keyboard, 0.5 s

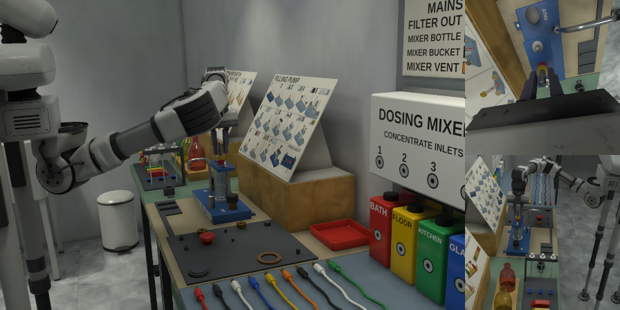R -53 300 1365, 0 100 0, -95 0 -30, 22. Base. Camera 485, -1 23 97, 100 5 0

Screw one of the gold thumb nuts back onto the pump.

> a5 r20 s22 q8 z24
